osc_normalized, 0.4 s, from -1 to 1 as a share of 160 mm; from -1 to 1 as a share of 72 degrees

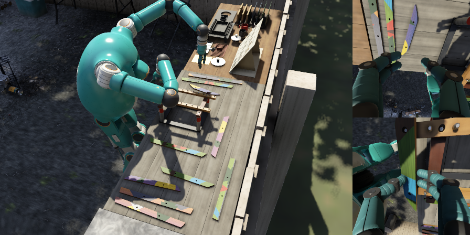R 242 5 899, -18 4 -98, 95 -27 -18, 20, tips 0 -18 143, 12 19 145, -12 19 145. L 497 238 949, -1 0 -100, -20 -98 0, 38, tips 0 28 146, 12 -27 146, -12 -27 147. Base. Camera 504 -1520 2134, -7 72 -69, 100 8 -2

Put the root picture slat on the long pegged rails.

[0.006, -0.001, 0.012, 0.000, 0.000, 0.000, 0.66, 0.000, -0.006, 0.000, 0.000, 0.000, 0.000, 0.000, 0.000, 0.000, 0.006, 0.006, -0.007, 0.000, 0.000, 0.000, 0.39, 0.000, 0.000, 0.000, 0.000, 0.000, 0.000, 0.000, 0.000, 0.000, 0.000, 0.000, 0.000]
